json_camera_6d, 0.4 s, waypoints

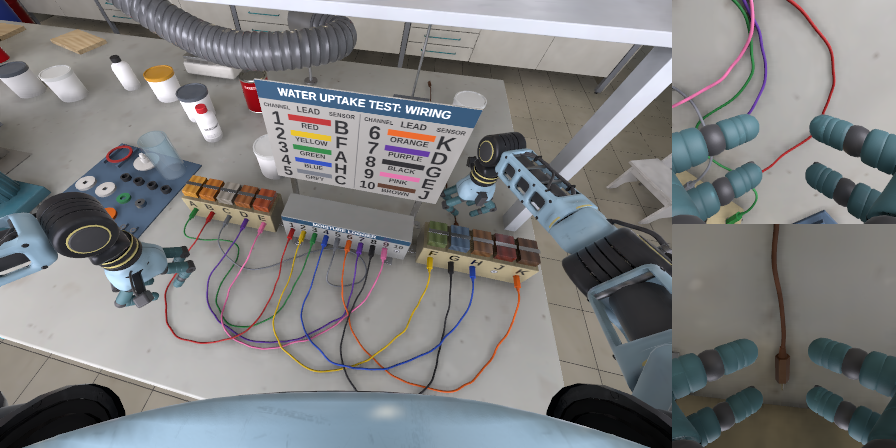R 349 -36 746, 0 55 83, 100 6 -4, 28, tips 19 -23 109, 19 22 110, -19 23 109, -19 -22 109. L -338 123 535, 0 55 83, -82 47 -31, 28, tips 19 22 109, 19 -22 109, -19 -22 109, -19 22 109. Base. Head 0 56. Camera 644, 0 -55 -83
{"right": {"position": [0.349, -0.036, 0.746], "rotation": [0.070, -0.832, 0.551, 0.998, 0.056, -0.041], "gripper": 0.028, "thumb": [0.019, -0.023, 0.109], "index": [0.019, 0.022, 0.110], "middle": [-0.019, 0.023, 0.109], "ring": [-0.019, -0.022, 0.109]}, "left": {"position": [-0.338, 0.123, 0.535], "rotation": [0.565, 0.686, -0.458, -0.825, 0.472, -0.311], "gripper": 0.028, "thumb": [0.019, 0.022, 0.109], "index": [0.019, -0.022, 0.109], "middle": [-0.019, -0.022, 0.109], "ring": [-0.019, 0.022, 0.109]}, "base": [0.000, 0.000, 0.000], "head": [-0.001, 0.980]}

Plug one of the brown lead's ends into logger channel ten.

{"right": {"position": [0.348, -0.021, 0.782], "rotation": [0.078, -0.831, 0.551, 0.997, 0.064, -0.046], "gripper": 0.019, "thumb": [0.019, -0.018, 0.109], "index": [0.019, 0.016, 0.108], "middle": [-0.019, 0.017, 0.108], "ring": [-0.019, -0.017, 0.108]}, "left": {"position": [-0.337, 0.123, 0.535], "rotation": [0.565, 0.686, -0.458, -0.825, 0.472, -0.311], "gripper": 0.028, "thumb": [0.019, 0.022, 0.109], "index": [0.019, -0.022, 0.109], "middle": [-0.019, -0.022, 0.109], "ring": [-0.019, 0.022, 0.109]}, "base": [0.000, 0.000, 0.000], "head": [-0.001, 0.979]}
